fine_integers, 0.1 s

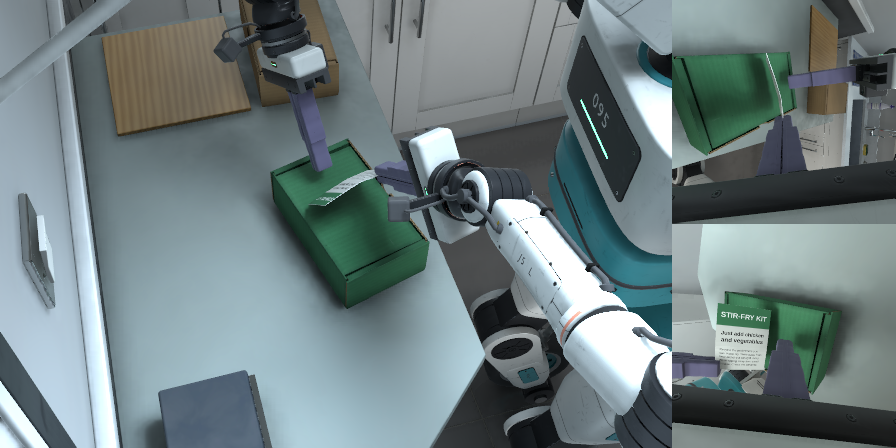R 478 -111 1026, -19 49 -85, 31 -79 -53, 0. L 399 -40 1070, 28 -72 -64, 23 -60 77, 0. Base. Camera 577 657 1931, -9 -58 -81, -99 15 0
47828,-11146,102630,-25467,-4773,1367,0,39861,-3953,106970,22364,4153,1986,0,0,0,0

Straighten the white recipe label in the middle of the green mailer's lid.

47845,-11158,102608,-25465,-4769,1362,0,40331,-4837,105172,22356,4266,1944,0,9,-3,0
